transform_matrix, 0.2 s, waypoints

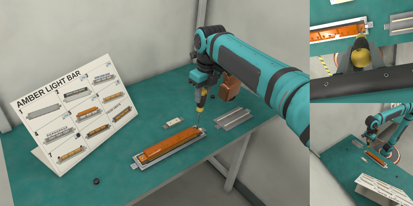R 477 -161 196, 1 0 -100, -2 -100 0, 31. Camera 26 399 732, 62 -47 -63, -61 -79 -1
matrix: 1.000 -0.022 0.005 0.477 -0.022 -1.000 0.002 -0.161 0.005 -0.002 -1.000 0.196; gripper: 0.031

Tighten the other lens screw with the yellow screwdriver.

matrix: 0.999 0.035 0.004 0.477 0.035 -0.999 0.003 -0.160 0.004 -0.003 -1.000 0.200; gripper: 0.022
